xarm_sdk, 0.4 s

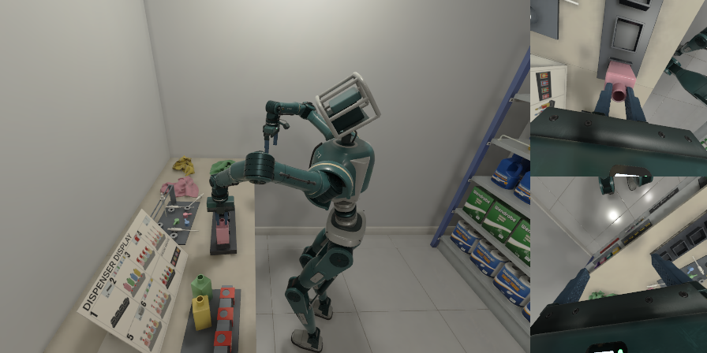R 401 -113 358, 0 0 -100, 0 100 0, 110. L 450 321 161, -1 0 -100, -87 -50 1, 23. Base. Camera -24 1039 883, 32 -81 -50, -92 -38 4
right.set_servo_cartesian([400.9, -113.0, 358.1, 179.9, 0.0, 179.8])
right.set_gripper_position(850)
left.set_servo_cartesian([449.8, 321.3, 161.2, 179.7, 0.4, -60.3])
left.set_gripper_position(177)
base.move(0.0, 0.0, 0.0)

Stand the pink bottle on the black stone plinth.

right.set_servo_cartesian([401.0, -113.0, 358.0, 179.9, 0.0, 179.8])
left.set_servo_cartesian([450.2, 321.2, 149.7, 179.8, 0.3, -60.3])
left.set_gripper_position(293)
base.move(-0.2, 0.1, 0.0)
